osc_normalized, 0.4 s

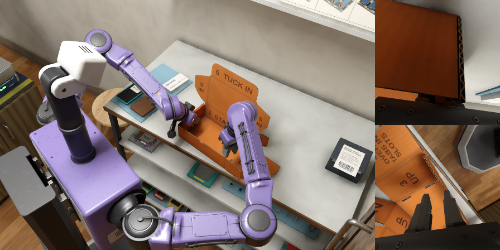R 490 -145 99, -3 11 -99, -98 20 5, 24. L 529 90 30, 60 8 -80, -15 99 -2, 13. Base. Camera -91 -623 1131, 40 49 -77, 77 -63 0

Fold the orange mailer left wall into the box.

[-0.055, -0.141, 0.025, 0.100, 0.071, -0.441, 0.48, -0.099, 0.289, 0.000, -0.001, 0.001, -0.146, 0.92, 0.000, 0.000, 0.000]
